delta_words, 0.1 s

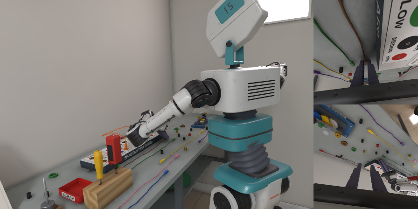R 308 251 1489, -71 71 2, -3 0 -100, 30. L 34 452 1356, 40 71 58, -82 0 57, 11. Base. Camera 1324, -1 17 99, 100 6 0

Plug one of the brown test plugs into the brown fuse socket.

R right 0 L left 6 up 39 near 8 cw 1 tipleft 1 close 11 B500500500
